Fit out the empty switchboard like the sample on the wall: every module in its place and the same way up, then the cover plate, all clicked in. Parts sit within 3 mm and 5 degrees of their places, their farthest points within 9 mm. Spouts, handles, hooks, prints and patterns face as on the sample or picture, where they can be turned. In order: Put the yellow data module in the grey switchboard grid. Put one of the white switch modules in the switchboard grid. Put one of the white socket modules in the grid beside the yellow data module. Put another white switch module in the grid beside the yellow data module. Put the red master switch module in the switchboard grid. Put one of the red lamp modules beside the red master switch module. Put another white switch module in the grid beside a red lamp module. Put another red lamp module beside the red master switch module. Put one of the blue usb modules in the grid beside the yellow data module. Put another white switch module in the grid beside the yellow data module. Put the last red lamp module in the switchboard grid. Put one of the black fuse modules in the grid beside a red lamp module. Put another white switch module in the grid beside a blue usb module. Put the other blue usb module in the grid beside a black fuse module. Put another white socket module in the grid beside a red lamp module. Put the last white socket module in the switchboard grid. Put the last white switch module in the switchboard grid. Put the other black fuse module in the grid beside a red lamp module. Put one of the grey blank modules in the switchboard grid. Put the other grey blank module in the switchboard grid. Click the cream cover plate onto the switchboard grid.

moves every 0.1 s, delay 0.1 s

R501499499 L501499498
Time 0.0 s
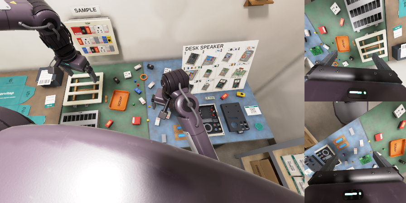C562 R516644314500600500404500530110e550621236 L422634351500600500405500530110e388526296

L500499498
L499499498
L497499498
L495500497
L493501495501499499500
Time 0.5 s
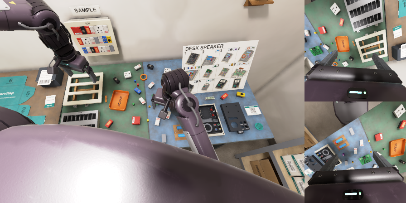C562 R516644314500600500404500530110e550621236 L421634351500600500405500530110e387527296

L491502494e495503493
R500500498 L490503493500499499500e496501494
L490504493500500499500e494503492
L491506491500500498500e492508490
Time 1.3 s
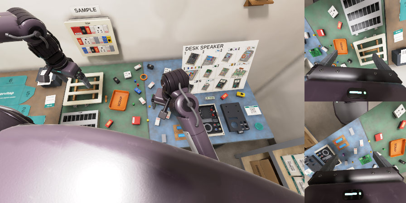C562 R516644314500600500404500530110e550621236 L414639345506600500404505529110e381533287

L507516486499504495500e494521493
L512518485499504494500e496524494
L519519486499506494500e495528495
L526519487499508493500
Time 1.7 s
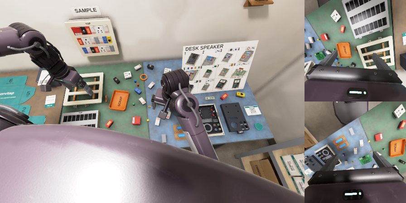C562 R516644314500600500404500530110e550621236 L416646341513599499406512533110e378541283

Re499500501 L531519487499510493500e500531500
L536518488500511493500
L546518489501515492500
L548516489501516492500e510530513
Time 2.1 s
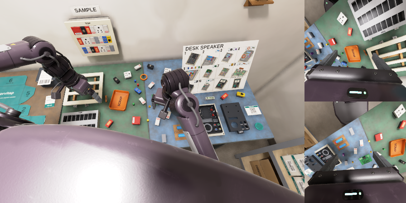C562 R516644314500600500404500530110e550621237 L429655336524597495414523546110e378553283

L546512490501516493500e512523516
L548508492502518494500e514520519
L547507492503519495500e517519522
L545504493503520496500e519515524
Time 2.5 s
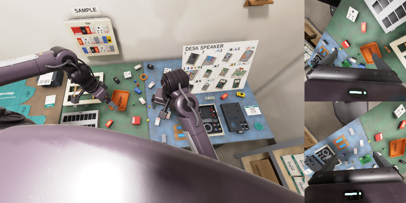C562 R516644314500600500404500530110e550621236 L450662332532594489432531566110e383564290

L542502493504521497500e520509526
L539500494505521498500e521506526
L534499495505521500500e522503526
L529498496506522501500e523499526
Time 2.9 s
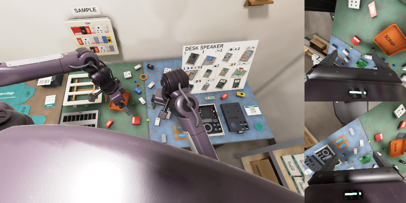C562 R516644314500600500404500530110e550621236 L468663329532593484458529586110e391569300

L524497498507521502500e523495525
L519497500507520503500e522491524
L514497502507519503500e522489522
L509496504507518504500e521486520
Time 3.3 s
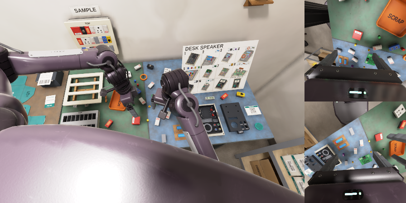C562 R516644314500600500405500530110e550621236 L479662329524596484488519597110e401567311

L505495506507517505500e520485518
L502495507507516506500e519485516
L500496508506514506500e518485514
L499495509506512505500e515486511
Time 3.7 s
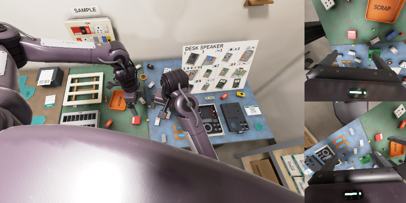C562 R516644314500600500404500530110e550621236 L481661332513599489513509599110e409560319

L497495509506510505500e514488509
L496495508505509505500e513488508
L497495507504508504500e510490506
L498496506503506503500e509491505
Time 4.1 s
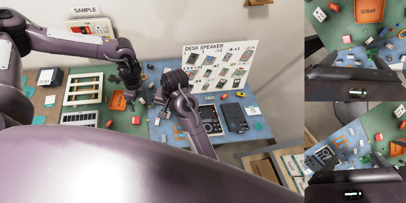C562 R516644314500600500404500530110e550621236 L480659337504600496529502596110e414554323

L497497504502504503500e508494504
L499497502502502502500e504497502
L500498500
hold
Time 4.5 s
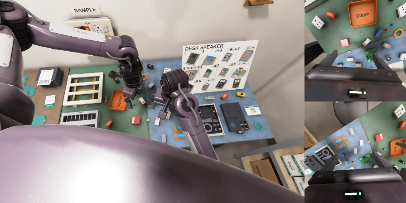C562 R516644314500600500404500530110e550621236 L479658339500600500535500594110e417552324

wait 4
L501499498
hold
L501499498
hold
L501499498
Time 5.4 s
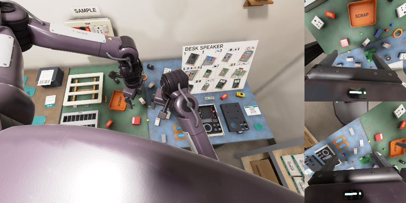C562 R516644314500600500404500530110e550621236 L479658339500600500535500594110e417552324

hold
R501499499501499500500
R502499503502497499500
R503498508505493497500
R503498515509488495500
R504497522511483493500
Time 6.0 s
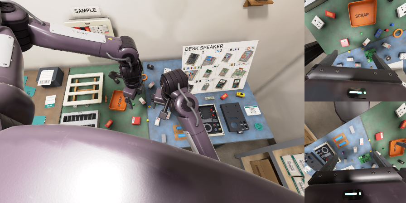C562 R516644316502600504403501524110e551620237 L479658339500600500535500594110e417552324

R506496527513479491500
R506495531515474488500
R505494533516469485500
R505494535516464483500
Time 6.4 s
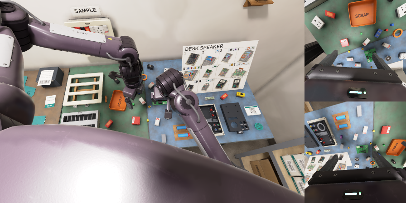C562 R518643328512596525401514494110e560619243 L479658339500600500535500594110e417552324

R506495535515461480500
R508498533513459477500
R512501530511458475500e543476522
R518506526507456473500e543473517
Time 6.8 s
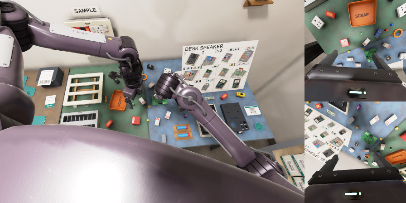C562 R520641344516583554429548448110e577611254 L479658339500600500535500594110e417552324

R526511521504456471500
R536516514500457470500
R549520507495460469500e541459508
R562520501491463470500e538455505
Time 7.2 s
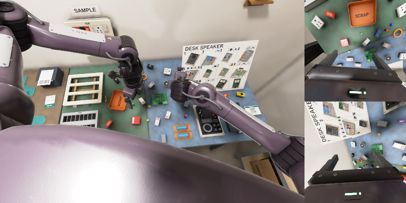C562 R531646354509573568500568427110e596596261 L479658339500600500535500594110e416552324

R573519494487466472500e536454500
R583517485484470475500e533454494
R588511476482474479500e530456488
R591505468480478482500e526457485
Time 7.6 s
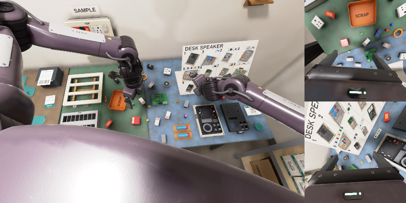C563 R562655352508581558564540434110e612576260 L478658338500600500535500594110e416552324

R588500460479482486500e522460482
R582494455479486491500e518466479
R573490451480489495500e514472478
R562488449482492498500e511473479
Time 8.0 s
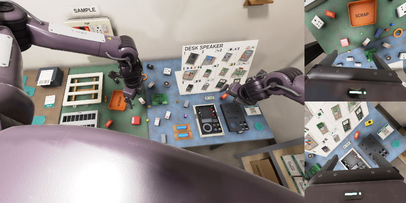C562 R597655338513592537585509448110e622558251 L478658338500600500535500594110e415552324

R551488450485494501500e508479480
R540487453487496504500e506485482
R529488457489497505500e505488483
R521489463491498505500e502489487
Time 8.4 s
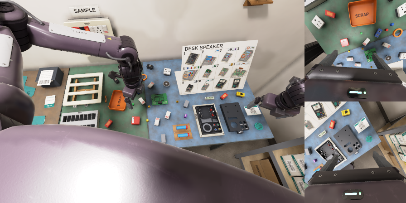C562 R625650314510599512591496458110e627549239 L478658339500600500535500594110e415552324

R515491470493499505500e502493490
R509493477495500505500e501496493
R504495484497500503500e500496497
R502497491498500501500e500498501
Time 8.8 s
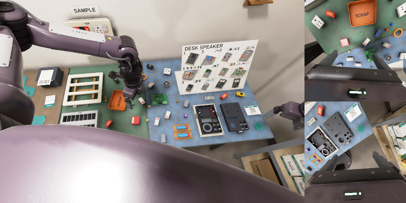C562 R632646302502600502592499461110e628545232 L478658339500600500535500594110e415552324

hold
hold
hold
hold
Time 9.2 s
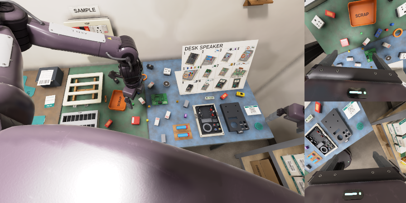C562 R634646299500600500592500461110e628545232 L478658339500600500535500594110e415552324

L499499499
hold
R498498498
R497498498
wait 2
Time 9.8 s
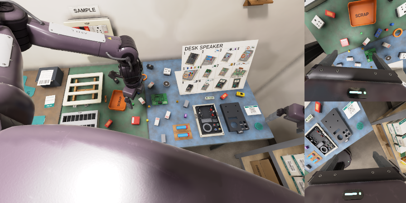C562 R633645299500600500592500461110e628545231 L478658339500600500535500594110e415552324

hold
R499501499 L499502499
R499507499e500508504 L499508499e504507502
R499515499e500517503 L499515499e502515501
R499521499e500521504 L499521500e502520501
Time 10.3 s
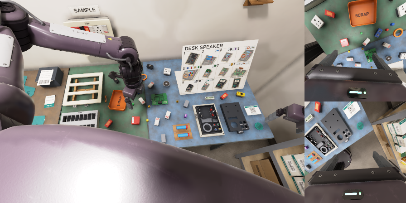C562 R633646299500600500592500461110e628545232 L478658339500600500535500594110e416551325

R499522499e499520505 L498523500e503521501
R499521499e499520505 L498522499e502521501
R499520499e500521504 L498521499e502522501
R498520499e500521504 L499520499e502522501
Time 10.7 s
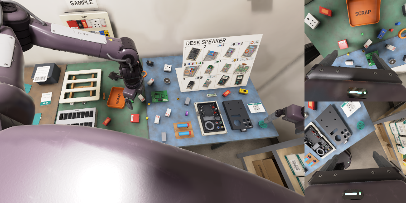C562 R633647298500600500592500461110e628545232 L478659339500600500535500594110e416552325

R498519499e500521504 L499520499e502521501
R499517500e500520504 L499519499e502520501
R499517499e500519504 L499518499e501519501
R499516499e500519503 L499516499e501518501
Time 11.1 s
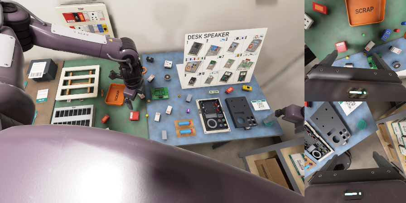C562 R633647299500600500592500461110e628546232 L478660339500600500535500594110e416553325

R499510499e500516502 L498511499e499515500
hold
hold
hold
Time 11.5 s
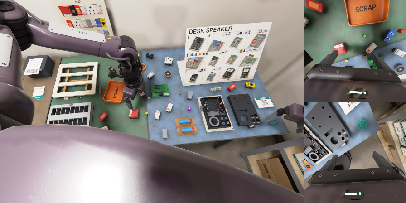C562 R633645299500600500592500461110e628545231 L478658339500600500535500594110e415551324

hold
L500500500
R500500502500500500460 L501499498500500500460
R502500508500500500460 L503497493500500500460
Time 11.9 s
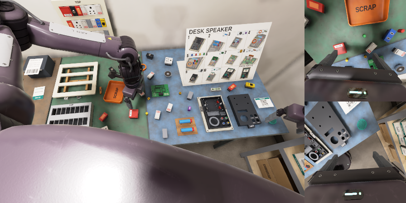C562 R633646299500600500592500461110e628545231 L478658339500600500535500594110e416551325

R506499516500500500460 L507495486500500500460
R511499529 L515495475
R516501539 L522497465500500500460
R517506543500500500460 L525499461500501500470
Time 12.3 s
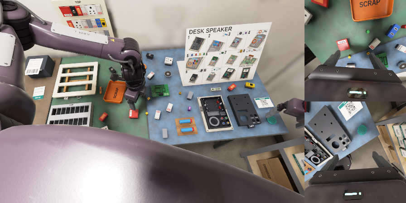C562 R636646304500600500592500460107e627545240 L481657335500600500535500594093e418552326

R516513541500499500470 L525501460e527508508
R513521532 L523501463500500499500e527506507
R508525521 L518502469
R503520509 L511504479
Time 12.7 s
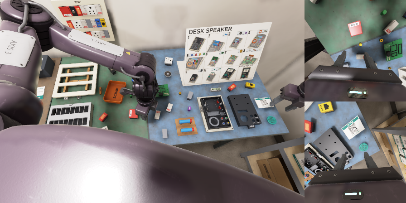C563 R644652323499600499592500461056e618550261 L494656316500600500536500593055e428554328

R500512501 L506504488
L501502495
R499500498
hold
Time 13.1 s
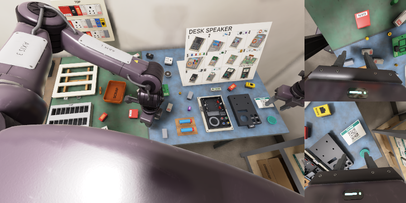C562 R645658326499600499592500461056e614555266 L497658310500600500536500593055e433557329

L499500500
hold
hold
R498499498 L498500500
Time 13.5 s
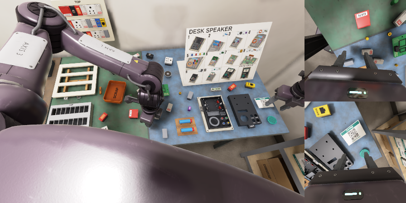C562 R645658326500600500592500461056e614555266 L497658310500600500536500593055e433557329

L497500500
hold
hold
hold
B501500501
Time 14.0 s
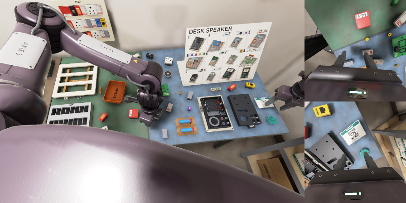C562 R645658326500600500592500461056e614555266 L497658310500600500536500593055e433557329

B508499507
B519497517
B529496526
B534495531
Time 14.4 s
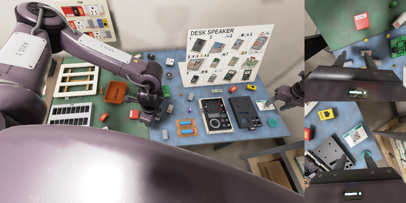C562 R645658327500600500592500461056e615555269 L497658311500600501536499593055e434557331

B535495532
B532496529
B525497523
B514498513
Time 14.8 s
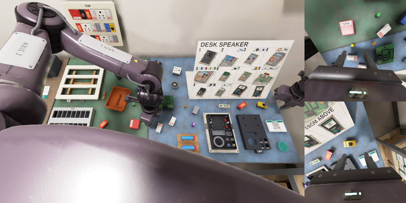C563 R645659326500600499592500461056e614555268 L497658310500600500536500593055e432557329

hold
hold
hold
hold
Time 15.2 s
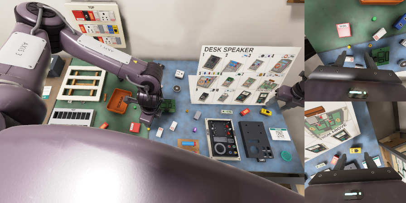C563 R645658326500600500592500461056e615554265 L497658309500600500536500593055e433557329

hold
hold
hold
hold
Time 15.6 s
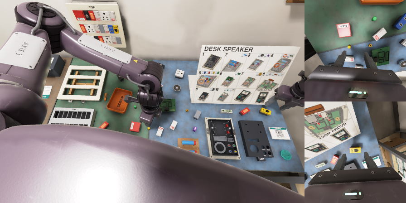C563 R645659326500600499592500461056e614555266 L497658310500600500536500593055e433557329

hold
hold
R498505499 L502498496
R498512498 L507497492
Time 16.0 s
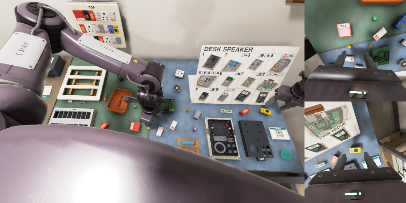C562 R645658326500600500592500461056e614555266 L497658310500600500536500593055e433557329

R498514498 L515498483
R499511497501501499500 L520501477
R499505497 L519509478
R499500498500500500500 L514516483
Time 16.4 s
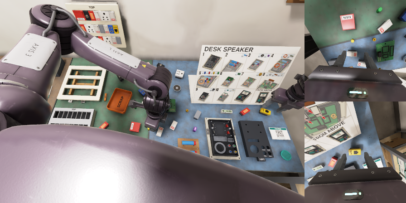C563 R645663326500600500592500461056e613558266 L502657305500600500536500593055e441559330

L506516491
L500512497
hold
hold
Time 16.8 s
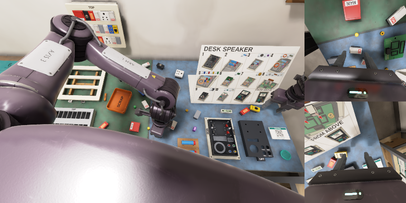C562 R645664326500600500592500461056e613559267 L507664299500600500536500593055e447564329

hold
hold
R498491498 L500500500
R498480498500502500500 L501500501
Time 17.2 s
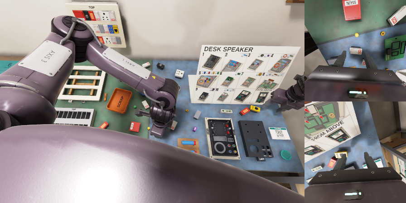C562 R645664326500600500592500461056e613559267 L507664299500600500536500593055e447564329

R498465499500508500500 L500500500
R498454498500514500500
R498447498500517500500
R498445498500518500500
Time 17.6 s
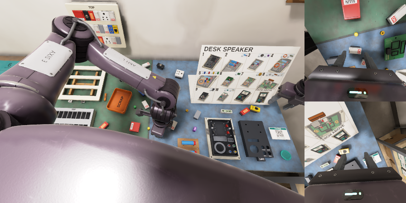C562 R645651326500600500587500451056e617551262 L508665300500600500536500593055e447564329

R498446499500518500500
R498446499500517500500e499472498
R498446499500517500500e496468501
R498445498499518500500e493470503
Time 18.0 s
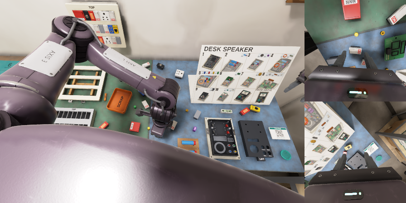C562 R645627326500600501570500429056e619540258 L508665300500600500536500593055e447564329

R497446498499518500500e490470506
R495449500500518500500e488470507
R484460505500518500500e488477508
R474476508500518500500e490486510
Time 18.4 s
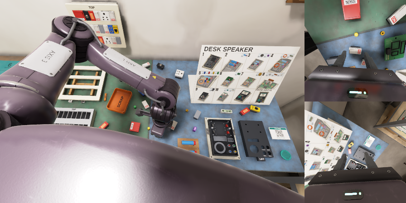C562 R644604326500600501548500412056e617525257 L508665300500600500536500593055e447564329

R472501509499518500500e493497510
R476523508500518500500
R486541505500518500500
R496550500500518500500
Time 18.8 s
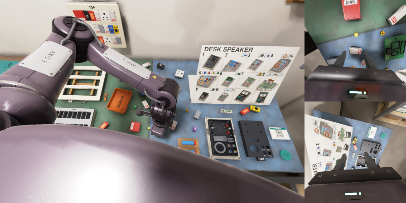C562 R634603330501600500522500403056e616523259 L508665300500600500536500593055e448565329

R499553499500518500500
R499552499501517500500
R498552499501517500500
R498552499501518500500
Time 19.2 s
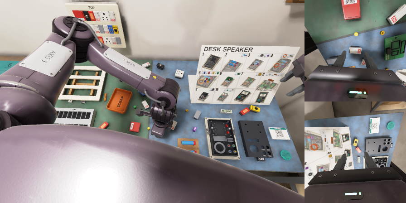C562 R633623331500600500498500400056e617535261 L508665300500600500536500593055e447565329

R498552499500518500500
R499551499500517500500e491530516
R499547499501516500500e490526513
R499541499501514500500e489527512
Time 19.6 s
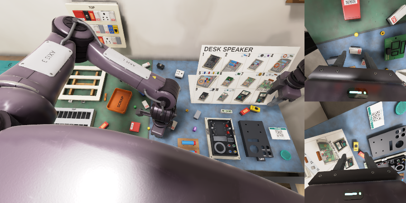C562 R633647331500600499471499404056e615548265 L508665300500600500536500593055e447565329

R498529499500510500500
R498518498500508499500
R499506499501516499500
R499500499501526500500
